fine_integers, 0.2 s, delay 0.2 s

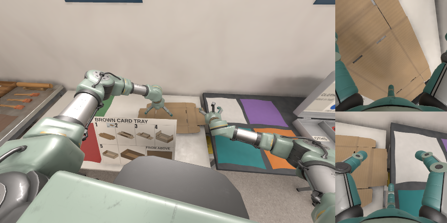R 620 -162 918, 83 1 -55, -15 -95 -25, 116, tips 0 -66 147, 57 33 147, -57 33 147. L 643 193 869, 36 4 -93, 93 10 37, 142, tips 0 109 127, 95 -55 129, -95 -55 129. Base. Head 12 50. Camera 103 16 1505, 63 13 -77, 21 -98 0
62003,-16165,91812,-26109,3874,-14010,11595,0,-6591,14682,5730,3289,14658,-5700,3316,14665,64342,19290,86858,19173,21299,4065,14210,0,10867,12719,9467,-5474,12919,-9459,-5459,12930,0,0,0,2077,8726

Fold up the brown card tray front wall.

62094,-16958,91838,-26110,3868,-14002,11628,0,-6656,14679,5781,3292,14673,-5738,3257,14668,64340,19297,86858,19176,21301,4075,14210,0,10959,12697,9531,-5509,12900,-9537,-5494,12853,0,-8,-5,2062,8723
